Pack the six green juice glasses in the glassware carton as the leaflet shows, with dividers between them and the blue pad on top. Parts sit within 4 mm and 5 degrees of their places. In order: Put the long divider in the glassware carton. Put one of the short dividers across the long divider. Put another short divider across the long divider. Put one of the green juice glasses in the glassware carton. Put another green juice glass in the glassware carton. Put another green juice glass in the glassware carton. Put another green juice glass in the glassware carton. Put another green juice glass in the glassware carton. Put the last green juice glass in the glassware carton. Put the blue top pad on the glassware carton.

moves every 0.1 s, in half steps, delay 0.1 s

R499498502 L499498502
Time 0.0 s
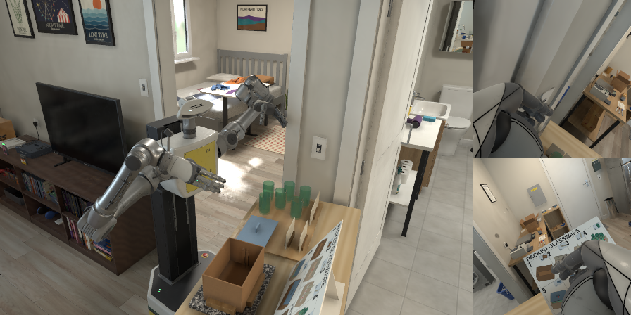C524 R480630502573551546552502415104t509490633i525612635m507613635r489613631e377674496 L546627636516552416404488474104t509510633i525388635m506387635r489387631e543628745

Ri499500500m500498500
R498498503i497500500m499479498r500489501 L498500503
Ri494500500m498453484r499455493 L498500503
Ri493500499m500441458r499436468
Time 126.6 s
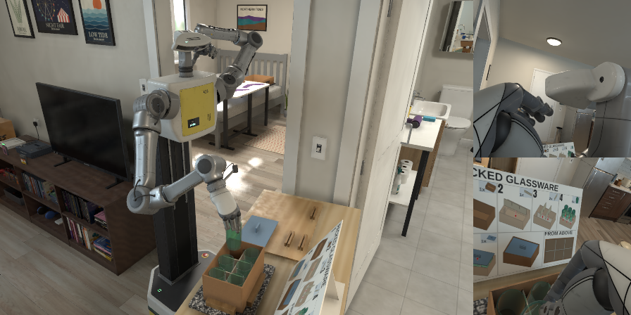C524 R500671481518598510535503406000t517543634i518556635m507549568r489546560e412669526 L458555654477548415425547547104t509510633i525388635m506387635r489387631e523548753

R496556502t503530485
R496558502t503530485
R497556501t503530485
R497554501t503530485
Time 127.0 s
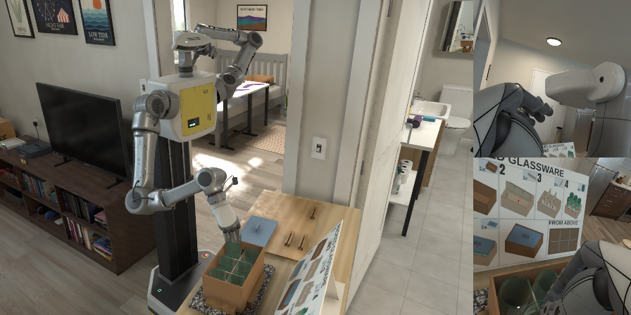C524 R500682481518598510535503406000t517543634i518556635m507549568r489546560e408673531 L458555654477548415425547547104t509510633i525388635m506387635r489387631e523548753

R499542502t503530485
R498530503t503530485e491504508
R497520501t503530485
R497516501t503530485
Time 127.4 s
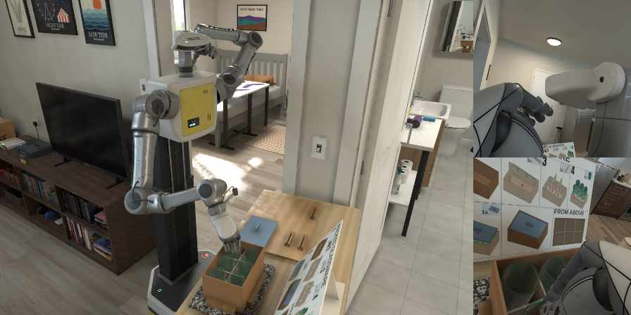C524 R500694482518598510535503406000t517543634i518556635m507549568r489546560e406675534 L458555654477548415425546547104t509510633i525388635m506387635r489387631e523548753

Rt503530485
R499502502t503530485
Rt503530485
Rt503530485
Rt502523490i504477489
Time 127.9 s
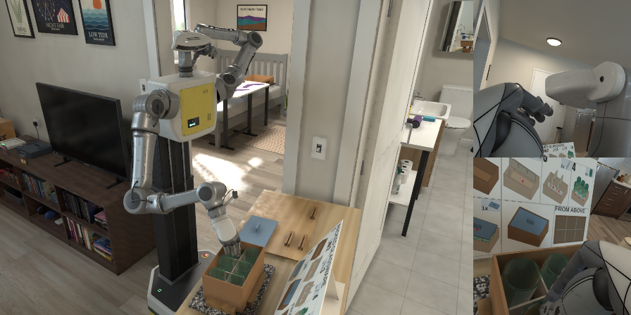C524 R500696481518598510535503406000t517543634i518556635m507549568r489546560e406676535 L458555654477548415425547547104t509510633i525388635m506387635r489387631e523548753

R497500501t501508497i502492497
Rt500499500i500501500
hold
Rt500499500i499501500
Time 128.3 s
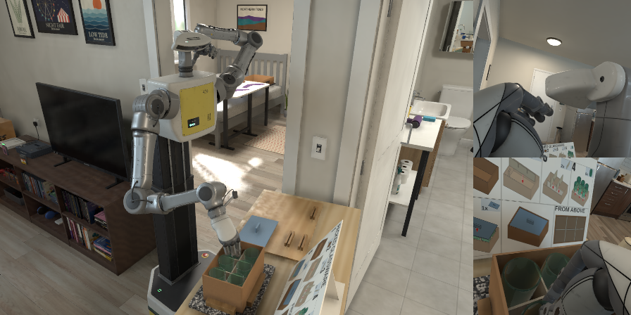C524 R500696481518598510535503406000t517542634i518557636m507549568r489546560e405676535 L458555654477548415425547547104t509510633i525388635m506387635r489387631e523548753

hold
Rt500498500i500502500
R499498502t499494500i499507499m500499503r500499503
Rt499493500i499509499m500498505r500498506
Rt499496500i499506500m500499508r500497507
R497494501t500500501r500498507
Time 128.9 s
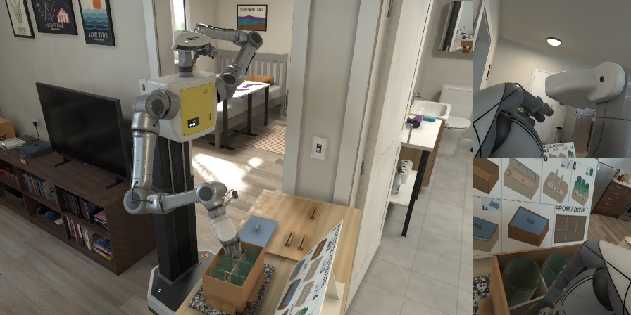C524 R500696482518598510535503406003t516536634i517563635m507548570r489545563e406676535 L458555654477548415425547547104t509510633i525388635m506387635r489387631e523548753

R497474501t500501500m500501504r500499505
R500454504t500501500i500499500m500500502r500500504
R505448519494492503500m499500502
R515454539486482508500t500498500i500502500m499500502
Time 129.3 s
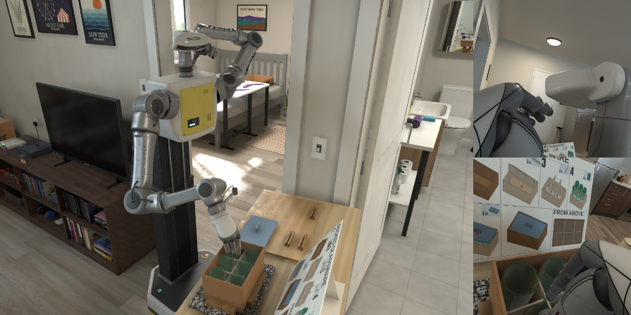C524 R500692482518598510535503406005t516536634i517566635m507548576r489543570e406675534 L458555654477548415425547547104t509510633i525388635m506387635r489387631e523548753

R524470562482476511500t499497500m500500502
R530490580481472510500m500500502
R531504587480470511500i499501500e506506506
R531512587481470512500m500500501e508506507
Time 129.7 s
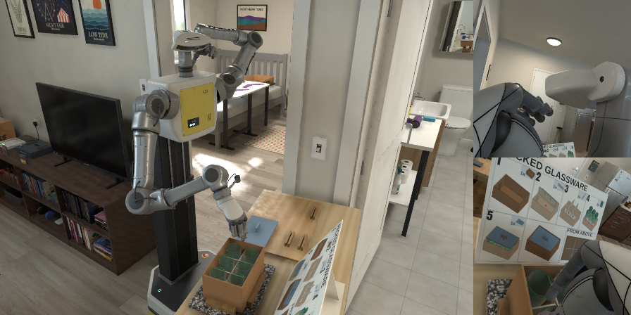C524 R504685492512599501548495412007t516534634i517567635m507547579r489543571e408675533 L458555654477548415425547547104t509510633i525388635m506387635r489387631e523548753

R532518585482472511500e513508510
R532522585481472510500
R532524585481470510500
R530526584481470510500
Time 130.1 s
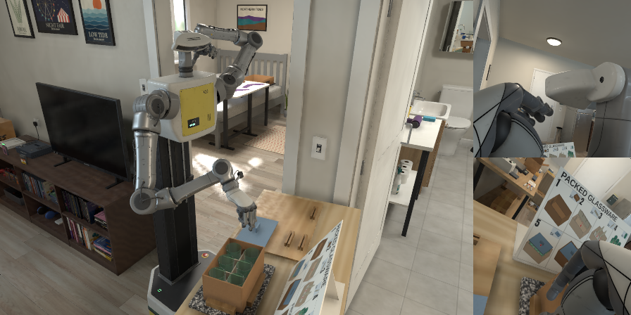C524 R511689512504599485569487428008t516533634i516568635m507547580r489543571e411676535 L458555654477548415425547547104t509510633i525388635m506387635r489387631e523548753

R528530583482472511500
R526532582481472512500e524506511
R527536581480472511500e523504509
R526538575481472510500
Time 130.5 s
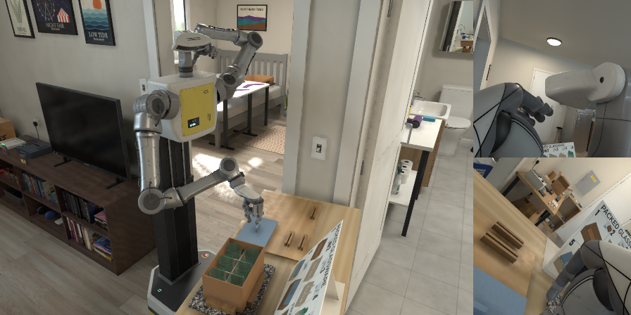C524 R518695530500595470584484448009t516533634i516568635m507547580r489543571e416678539 L458555654477548415425547547104t509510633i525388635m506387635r489387631e523548753

R519538559486476508500
R511532541490482506500
R504518521496490502500
R499506506500496500500
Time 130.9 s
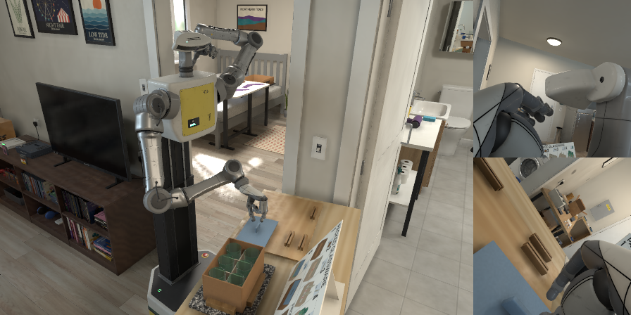C524 R523702542500591459592484464009t516533634i516568635m507547580r489543571e420679541 L459555654477548415425546547104t509510633i525388635m506387635r489387631e523548753

hold
hold
R496516500
R495534501t500502500i500498500
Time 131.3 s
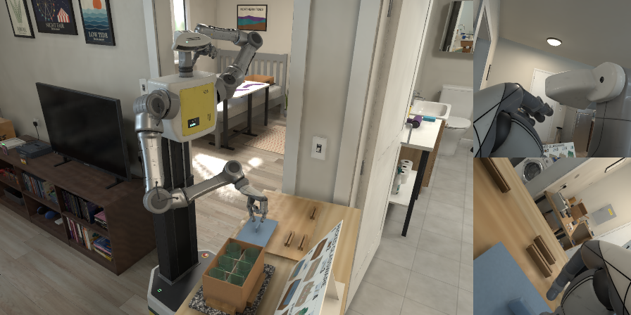C524 R523704544501591458593484467009t516533634i516568635m507547580r489543571e420679541 L459555654477548415425547547104t509510633i525388635m506387635r489387631e523548753

R496538502t501505500i501495500
R497534501
R497520501t501504500i501495500
Rt500504500i500495500
